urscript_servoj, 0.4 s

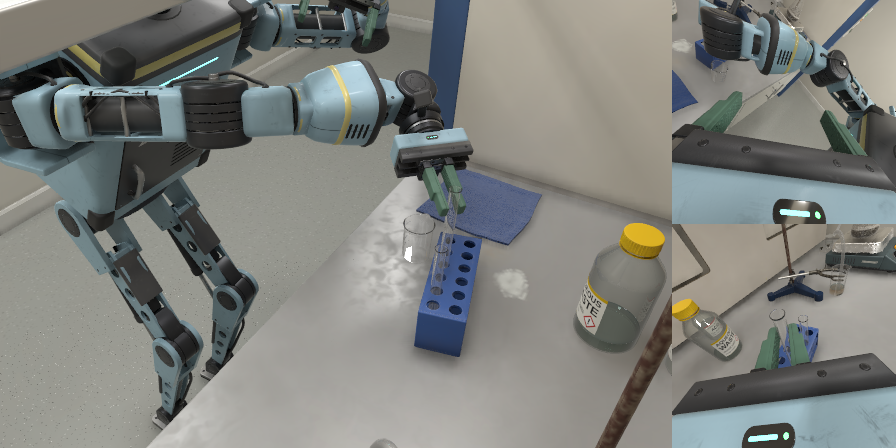R joints 125 -13 -106 45 -140 97 99, 714 -53 184, 66 -66 -35, -70 -71 1, 15. L joints 90 56 -18 131 -72 72 29, 390 154 321, 32 -84 -44, -79 -49 36, 110. Torso joints 411. Camera 931 -702 672, -42 66 -62, 85 53 -1
servoj([2.1748, -0.2192, -1.8509, 0.7885, -2.4411, 1.6980, 1.7316]) # right
rq_move(221) # right
servoj([1.5621, 0.9708, -0.3128, 2.2906, -1.2576, 1.2610, 0.5089]) # left
rq_move(0) # left
set_torso([0.411])

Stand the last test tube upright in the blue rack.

servoj([2.1162, -0.2234, -1.8773, 0.7860, -2.4636, 1.6814, 1.7792]) # right
rq_move(255) # right
